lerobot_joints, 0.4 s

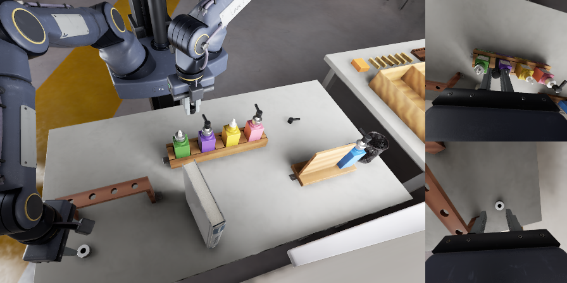R joints 21 54 0 51 -20 68 -82, 600 -433 104, 0 1 -100, 92 -39 0, 44. L joints -13 48 39 93 -45 71 -112, 408 -49 198, -1 0 -100, 2 100 0, 18. Torso joints 541. Base. Camera 826 -215 693, -48 28 -83, 44 90 5
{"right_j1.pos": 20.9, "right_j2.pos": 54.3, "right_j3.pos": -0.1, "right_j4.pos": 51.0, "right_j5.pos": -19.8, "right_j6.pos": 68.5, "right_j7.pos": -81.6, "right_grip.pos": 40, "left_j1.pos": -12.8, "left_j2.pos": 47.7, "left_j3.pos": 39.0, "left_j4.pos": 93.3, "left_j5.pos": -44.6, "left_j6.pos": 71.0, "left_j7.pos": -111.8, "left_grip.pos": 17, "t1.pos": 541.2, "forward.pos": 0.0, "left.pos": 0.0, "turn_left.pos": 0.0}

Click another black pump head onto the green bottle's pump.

{"right_j1.pos": 23.5, "right_j2.pos": 60.1, "right_j3.pos": -0.2, "right_j4.pos": 47.4, "right_j5.pos": -19.9, "right_j6.pos": 65.2, "right_j7.pos": -83.4, "right_grip.pos": 40, "left_j1.pos": -18.1, "left_j2.pos": 55.0, "left_j3.pos": 39.0, "left_j4.pos": 85.9, "left_j5.pos": -47.2, "left_j6.pos": 72.6, "left_j7.pos": -117.1, "left_grip.pos": 6, "t1.pos": 541.3, "forward.pos": 0.0, "left.pos": 0.1, "turn_left.pos": 0.0}
